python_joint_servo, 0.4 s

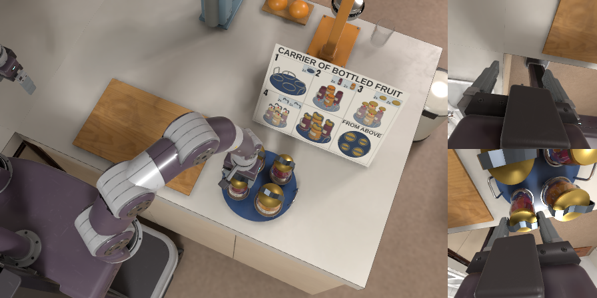R joints 31 33 30 93 -5 29 -26, 376 -388 1052, -9 1 -100, -1 -100 -1, 63. L joints 23 2 27 116 0 34 -23, 333 303 1183, 0 0 -100, 0 -100 0, 94. Torso joints 908. Base. Camera -11 -515 2330, 33 15 -93, 41 -91 0
right.servo_j([0.541, 0.577, 0.516, 1.616, -0.079, 0.511, -0.462])
right.gripper.move(0.063)
left.servo_j([0.402, 0.036, 0.474, 2.032, 0.001, 0.600, -0.403])
left.gripper.move(0.094)
torso.move(0.908)
base.move(0.000, 0.000, 0.000)

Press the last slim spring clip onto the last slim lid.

right.servo_j([0.541, 0.590, 0.518, 1.608, -0.080, 0.506, -0.452])
right.gripper.move(0.078)
left.servo_j([0.403, 0.036, 0.475, 2.032, 0.001, 0.599, -0.403])
